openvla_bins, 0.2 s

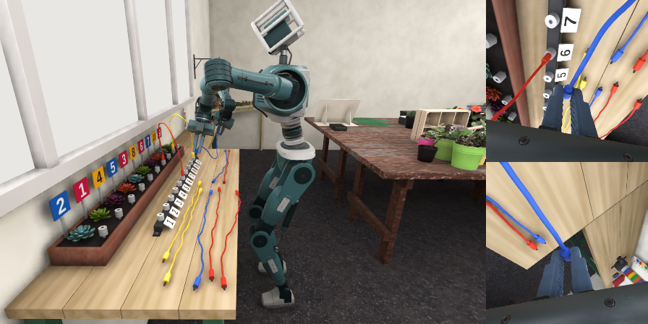R -135 -172 1484, -29 59 76, -90 -44 0, 11. L -198 -52 1106, -19 98 -3, 98 20 1, 11. Base. Camera 466, 1 -94 -33

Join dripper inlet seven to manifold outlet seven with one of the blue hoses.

123 124 106 113 141 151 0 124 114 121 146 119 129 0 128 128 128
